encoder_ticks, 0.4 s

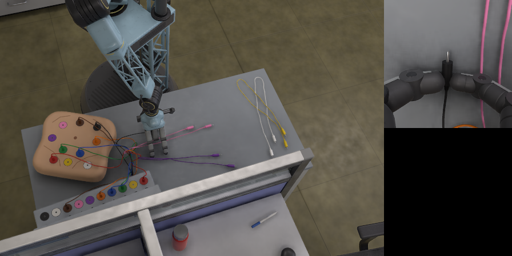R joints -40 49 30 122 -62 25 62, 290 493 3, 1 3 -100, 52 85 3, 5, tips 0 -16 157, 30 116 165, 0 12 159, -30 116 164. Torso joints 543. Base. Camera 952 1186 1811, -39 -28 -88, -67 74 6
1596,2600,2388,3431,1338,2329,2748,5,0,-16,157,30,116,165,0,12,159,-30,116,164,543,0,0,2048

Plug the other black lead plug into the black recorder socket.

1623,2581,2422,3434,1378,2362,2708,0,0,-5,151,30,106,171,0,-6,148,-30,106,171,543,0,0,2048
